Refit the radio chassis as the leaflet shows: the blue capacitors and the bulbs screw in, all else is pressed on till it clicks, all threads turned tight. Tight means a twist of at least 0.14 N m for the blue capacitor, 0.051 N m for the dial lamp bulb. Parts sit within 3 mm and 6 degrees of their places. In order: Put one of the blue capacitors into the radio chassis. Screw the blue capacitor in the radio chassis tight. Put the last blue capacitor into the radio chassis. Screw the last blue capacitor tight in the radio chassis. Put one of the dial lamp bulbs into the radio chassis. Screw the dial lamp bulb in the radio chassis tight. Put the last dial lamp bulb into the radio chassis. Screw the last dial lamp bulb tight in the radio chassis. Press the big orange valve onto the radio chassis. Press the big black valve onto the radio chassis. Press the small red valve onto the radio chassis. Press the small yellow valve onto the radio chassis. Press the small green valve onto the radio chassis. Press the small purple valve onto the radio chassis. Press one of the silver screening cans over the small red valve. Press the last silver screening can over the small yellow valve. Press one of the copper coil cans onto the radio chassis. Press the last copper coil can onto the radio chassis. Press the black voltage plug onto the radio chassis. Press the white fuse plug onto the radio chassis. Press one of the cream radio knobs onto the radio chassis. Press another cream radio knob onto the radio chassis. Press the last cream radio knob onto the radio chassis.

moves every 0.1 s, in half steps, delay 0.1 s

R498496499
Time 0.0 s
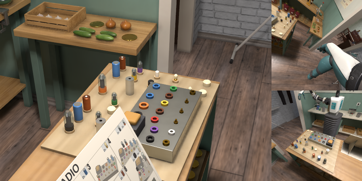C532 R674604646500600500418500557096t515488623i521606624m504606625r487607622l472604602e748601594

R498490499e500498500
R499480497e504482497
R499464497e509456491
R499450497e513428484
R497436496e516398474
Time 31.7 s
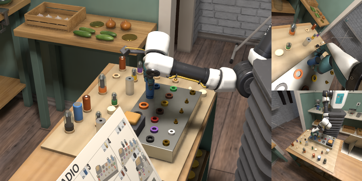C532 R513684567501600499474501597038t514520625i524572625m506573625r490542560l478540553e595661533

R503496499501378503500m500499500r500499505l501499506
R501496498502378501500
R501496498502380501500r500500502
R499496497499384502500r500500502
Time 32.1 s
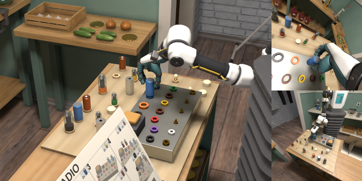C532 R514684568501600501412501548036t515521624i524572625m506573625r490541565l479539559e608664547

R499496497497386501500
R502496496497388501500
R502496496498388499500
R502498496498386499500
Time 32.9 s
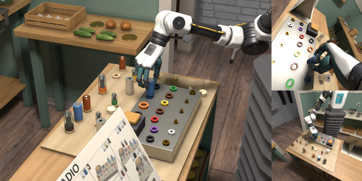C532 R514684568500600502449501414036t515521624i524572625m506572625r490540566l479539559e602649587

R499494497498380499500t500505500i499495500m500495500
R500494496498406499500
R502496496497438496500t500505500i500495500
R503496499499470497500t500502500i500499500m500495500
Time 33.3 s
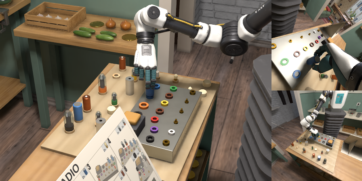C532 R513684567499600501508501400029t515525625i524568625m506568625r490540566l479539559e587647580

Rt500500499
Rm500495500
Rt500507499i500496499m500498499r500500499
Rt501513498i499493499m500496498r500500497l500500498
Rt501515497i499492498m500495497l501500497
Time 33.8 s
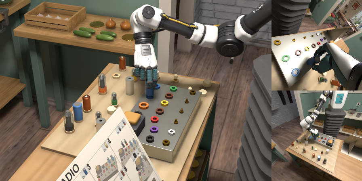C532 R513684567500600500516500401027t515525624i524568625m506566626r490540566l479539559e583646577

Rt501512497i499493498r500500497
R504496497500508500500t501512497i499492498m500493498r500500497l501501497
R502496496500522500500r500500497
R503498499500550500500t501513497m500493498r500500497l500500498
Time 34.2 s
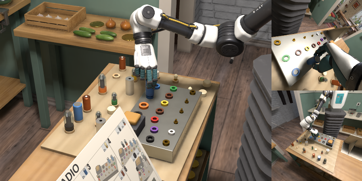C532 R513684567500600500513500401025t514527624i524567625m506566625r490540562l479539555e584647579

R503498499502586501500t502514497r500500497l500500498
R503498499502610501500t502515496m499493497l500500498
R504498497499620502500t502516496i498491498m499492497r500501497l500501498
R502498496499622502500t503517495
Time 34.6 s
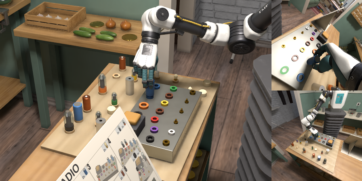C532 R514684568501600501457501410024t514527624i524567625m506566625r490540559l479539553e601648587

R502498496499620502500l500501499
R500498496500616500500i499490497r500501499l500501499
R500496496502614501500
R498496495502614501500
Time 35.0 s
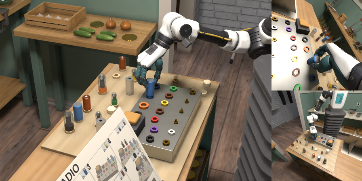C532 R514684568501600500405501468024t514527624i524567625m506566625r490542557l478541551e613657575

R499496497502612501500r499501499l500501500
R499496497502614501500
R499496497503616499500
R497496496503620499500
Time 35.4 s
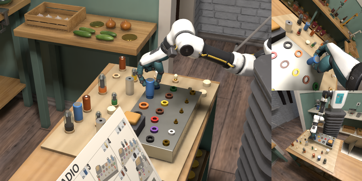C532 R514684568500600499409500541024t514527624i524566625m506565625r490543556l478542551e609664547

R497496496501622498500
R497496496501622498500
R497496496501624498500
R497496496503618499500
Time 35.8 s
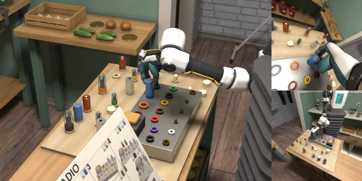C532 R514684568500600499458501591024t514526624i524566625m506565625r490543556l478542551e599662535

R497494496503592499500
R498494499503562499500t504514497i499494499m500494498
R498496499501532498500t502504499i500498499m500498499
R498496499500510500500t500499500i500501500m500501500
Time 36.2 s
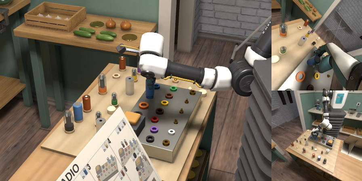C532 R514684567500600500519500598024t513526624i524566625m506565625r490543556l478542551e586657532

R498498499500488500500t501497500i500503500m500503500
R499498497500466500500t501496500i500505500m500505500
R500498496500432500500
R502498496500400500500m500503500r500500501l500500501
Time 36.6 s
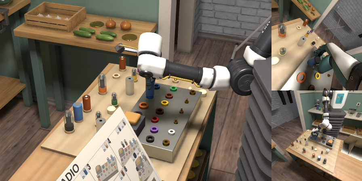C532 R513684568500600500515500599031t513523624i524569625m505569625r490543556l478542551e586657532

R504496497500382500500t501499500r500500503l501498503
R504494500500376500500t501500500r500499503l501497504
R503496499500378500500i499501500m501501500r500498507l500499504
R501498498501378503500l500500503
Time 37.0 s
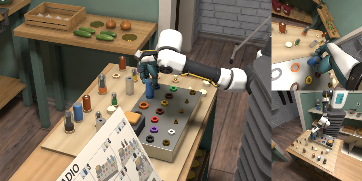C532 R514684568501600500438501578035t514521624i524571625m506572625r490542559l478539554e604664540

R499498497501380503500r500500504l500500503
R501496498499384502500r500500502
R502496496498388499500r500500502
R502496496498388499500l501500502
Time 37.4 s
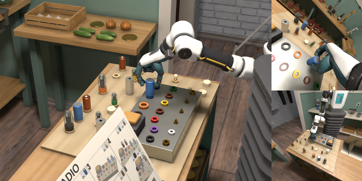C532 R513684568500600501402500521036t514521624i523572625m506572625r490541564l478540558e612663557

R500496496498388499500
R501498498498386499500
R499496497497384501500
R500496500497380501500
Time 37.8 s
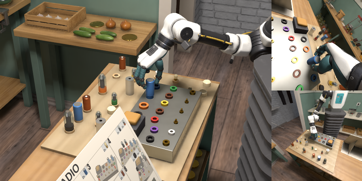C532 R514684567501600502415501448036t514521624i523572625m506572625r490541566l479539559e610653582

R498494499498378499500t501500500
R499494497498376499500
R500494496496392498500t500505500i500496500m500495500
R502496496498422499500
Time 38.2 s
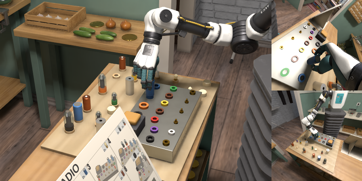C532 R514684568499600501488501401036t515521624i523572625m506572625r490541566l479539559e589647581

R502496496499454497500t500504500i500496500m500495500
Rt500499500i500496500m500495500
R503496499i500496500m500495500
Ri500501500m500497500
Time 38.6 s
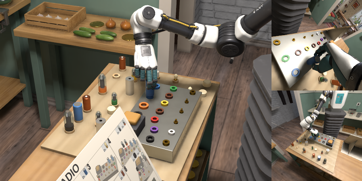C532 R513684567499600500516500401028t515524624i523568625m506567625r490541566l479539559e583647577

Rt501507499i500498499m500497498
Rt501514497i499495498m500495497r500500497l500500497
Rt501515497i499493499m499493497
R503496499500502500500t501511498i499495499m499494498r500500497l501500497
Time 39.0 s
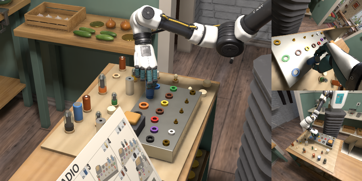C532 R513684567500600500516500401025t515526624i523567625m507566625r490541564l479540558e583646577

R504496497500514500500i500494499r500500497l501501498
R504496497502534501500l501501498
R503498499502568501500t501511497r500500497l500500498
R503498499500600500500t502513496i499493498m500493497r500500497l500500498
